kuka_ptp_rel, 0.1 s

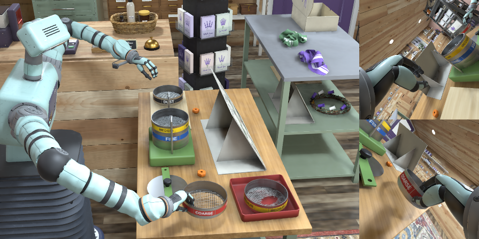R joints 81 89 -103 78 18 41 52, 582 -423 861, 40 31 -87, 68 53 50, 0, tips 13 34 104, 17 46 104, 3 44 106. L joints -17 106 20 120 1 9 87, 490 288 1002, 50 -33 -80, -58 56 -60, 19, tips 12 -24 104, 18 -55 105, 4 -55 105. Torso joints 167. Base. Camera 486 -1530 1847, 6 86 -51, 100 -7 -1

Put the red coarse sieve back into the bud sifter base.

R: PTP_REL {A1 -0.01, A2 0.03, A3 -0.02, A4 -0.04, A5 0.00, A6 0.12, A7 -0.05}
L: PTP_REL {A1 4.26, A2 -5.74, A3 -3.86, A4 -0.33, A5 -0.98, A6 1.01, A7 -3.15}
L: GRIP(19.5)
